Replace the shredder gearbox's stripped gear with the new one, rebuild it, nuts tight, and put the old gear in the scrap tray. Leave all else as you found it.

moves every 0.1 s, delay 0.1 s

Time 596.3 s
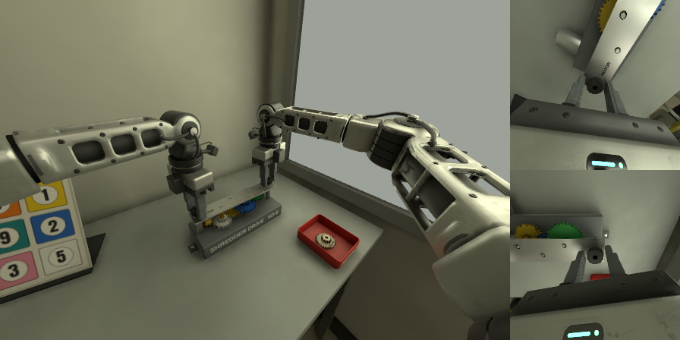C528 R511574371500600500546500589036e567525325 L463574335499600500589500454037e423519275

R500500500499441500500 L500500500501441500500
R500500500499440500500 L500499500501442500500
R500500500500440500500 L500500500500442500500
R500500500500441500500e501498499 L500500500500441499500
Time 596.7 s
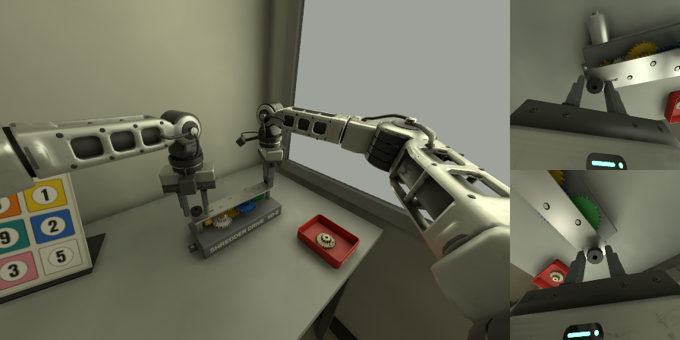C528 R511574371500600500459501591036e566526325 L463574335499600500592501539037e424516274

R501500500500441500500 L500500500501441500500
R500499500500441500500 L500500500500442500500
R500500500500441500500 L500500500500442500500
R500500501500441500500 L500500500500441500500
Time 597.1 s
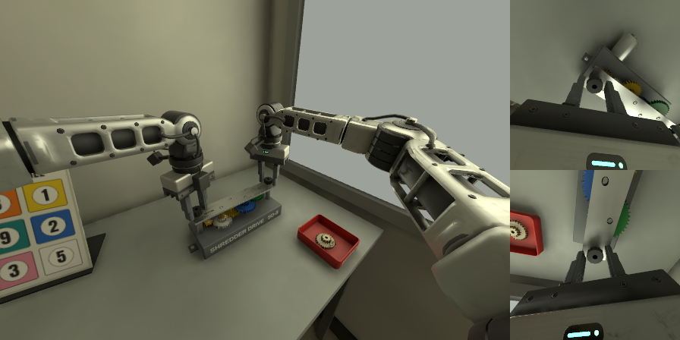C528 R511574371501600500403501526036e566526325 L463574335500600499528501596037e425514274

R500500500500441500500 L500500499501441500500
R500500500500440500500 L500500500501442500500
R500500500500444500500 L500500500500446500500
R500500500500466500500 L500500500500466500500
